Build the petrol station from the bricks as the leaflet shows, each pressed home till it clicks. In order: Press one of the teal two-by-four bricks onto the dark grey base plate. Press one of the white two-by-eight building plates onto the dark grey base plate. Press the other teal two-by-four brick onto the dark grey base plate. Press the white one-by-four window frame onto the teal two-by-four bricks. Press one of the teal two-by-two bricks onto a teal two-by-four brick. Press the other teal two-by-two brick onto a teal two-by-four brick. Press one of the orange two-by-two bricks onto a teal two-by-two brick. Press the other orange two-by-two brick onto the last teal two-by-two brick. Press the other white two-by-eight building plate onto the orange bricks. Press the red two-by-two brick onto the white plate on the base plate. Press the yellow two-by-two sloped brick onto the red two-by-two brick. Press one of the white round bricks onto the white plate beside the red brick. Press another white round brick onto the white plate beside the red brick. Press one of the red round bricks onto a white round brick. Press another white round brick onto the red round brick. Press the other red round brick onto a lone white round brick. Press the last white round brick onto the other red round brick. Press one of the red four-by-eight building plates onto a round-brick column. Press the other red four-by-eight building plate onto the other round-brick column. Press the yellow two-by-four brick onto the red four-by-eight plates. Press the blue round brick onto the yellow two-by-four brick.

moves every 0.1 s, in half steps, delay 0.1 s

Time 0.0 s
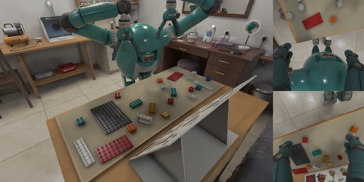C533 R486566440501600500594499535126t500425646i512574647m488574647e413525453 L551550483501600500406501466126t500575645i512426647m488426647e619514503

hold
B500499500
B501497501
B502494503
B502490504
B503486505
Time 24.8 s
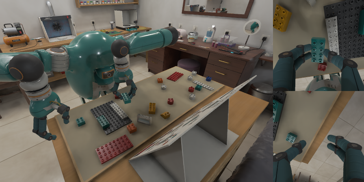C533 R425594334500600501461501408050t500462646i512529647m488529647e355544358 L481599389504600502407504464025t500520645i512477646m488477646e538541433

R473500469t500510498i500490498m500490498 L389504455500476500500
R490500487t500502500i500498500m500499500 L399512460498478500500
Rt500511498i500494499m500494499 L423522469498482502500
Rt500500501i500504501m500504501 L449532479498488502500
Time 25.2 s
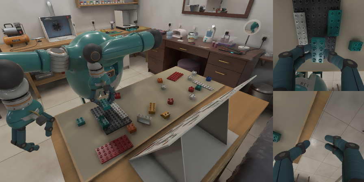C533 R418594325498600497459497409034t500472645i512523646m488523646e352544360 L457600379504600502415504448025t500520645i512477646m488477646e516542421

L472528488498494500500
Rt500497501 L489514495
hold
hold
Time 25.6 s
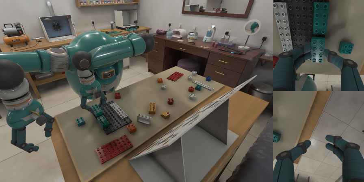C533 R418594325498600497459497409036t500472646i512526647m488526647e352544360 L449605376503600502418504443025t500520645i512477646m488477646e509544418

Ri500501500
hold
L501506496
L503514490501500496500
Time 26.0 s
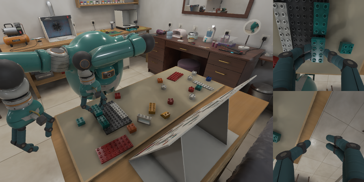C533 R418594325498600497459497409037t500472646i512527647m488526647e352544360 L449605376503600502418504443025t500520645i512477646m488477646e509544418

L503518490501500494500
L501516494501502496500
L502514498
L500516500
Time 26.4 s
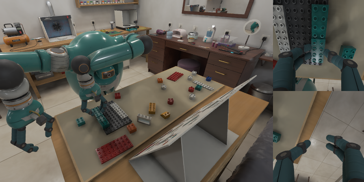C533 R418594325498600497459497409037t500472646i512527647m488526647e352544360 L450609374506600503418507444025t500520645i512477646m488477646e507546417

L500520502t500474488i500524491
L500526502
L502530502t500473487i500522492m500522492
hold
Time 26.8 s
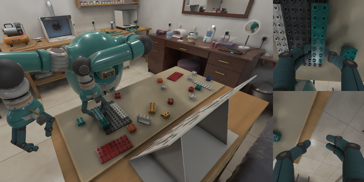C533 R418594326498600497459497409037t500472646i512527647m488526647e352544360 L450610374506600502418506444025t500520645i512477646m488477646e507547417

hold
R504500499 L500514502t500479491i500517495m500517495
R508500501 L500508500t500493498i500506499m500506499
R513500504 L500504500t500501500i500499500m500499500
R515498506 L500496502t500502500i500498500m500498500
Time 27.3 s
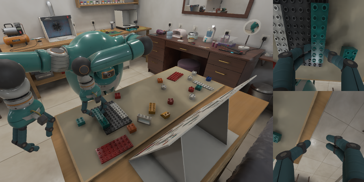C533 R419594326498600497459497409037t500472646i512527647m488526647e353544360 L450610374506600503418506444026t500520645i512477646m488477646e507547417

R517498506 L502478502500498500500t500503500i500497500m500497500
R523500509 L508460503500496500500t500503500i500497500m500497500
R539500517 L530460510500490500500t500510500i500493500m500493500
R556500522 L553472519500482500500i500495500m500495500
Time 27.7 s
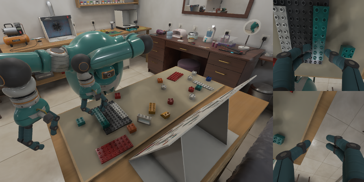C533 R422594327498600497459497409037t500472646i512527647m488526647e355544358 L451606375506600503418507443033t500523645i512474646m488474646e507545418

R568502527 L585486530500470500500i500496500m500496500e579478531
R573502530 L607496539500460500500
R577500533498500498500e559498475 L620500546500456500500
R582500535e569502474 L624500547500454500500
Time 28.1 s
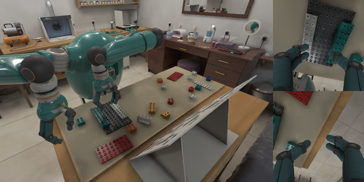C533 R436594333498600497459497409037t500472646i512527647m488526647e365546352 L467602381506600503432506427046t500532645i512468646m488468646e523540424

R586500536e575504475 L628500549500454500500
R590502536 L626500547500454500500
R594500539 L626502547502454500500
R597498541 L626500545502454500500
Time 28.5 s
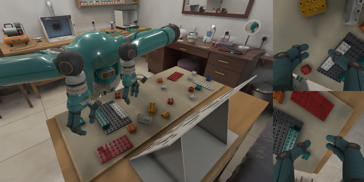C533 R454594341499600496459496409037t500472646i512527647m488526647e381547347 L494602391504600504461505408047t500532645i512468646m488468646e546539441

R601500540 L626500545500454500500
R605502542e605498501 L628500547500454500500e554496599
R605502546e606498509 L626500547500454500500
R607502545e607498517 L624500545500454498500
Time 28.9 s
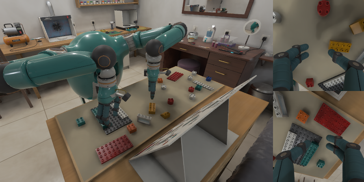C533 R476594350498600497459496409037t500472646i512527647m488526647e403547346 L522602401502600505494505400047t500532645i512468646m488468646e560540462

R607508545 L626500545500454498500
R603516544 L628500545500454500500
R582526535 L628500547500454500500
R554534523 L628500547500454500500
